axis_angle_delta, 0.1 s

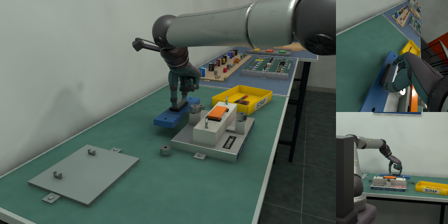R 710 -36 78, 0 0 -100, 20 -98 0, 39, tips 15 8 125, 15 80 125, 6 44 66, -10 40 59, -21 39 53. Camera 269 613 346, 56 -75 -36, -80 -60 0

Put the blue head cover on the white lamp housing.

position: -3.1 0.0 5.1; rotation: -0.81 0.46 -0.38 0.1; gripper: 2.4; thumb: 0.1 2.5 -0.3; index: 0.3 -2.6 -0.5; middle: 0.0 0.0 -0.1; ring: 0.0 0.1 -0.1; little: 0.0 0.1 -0.1
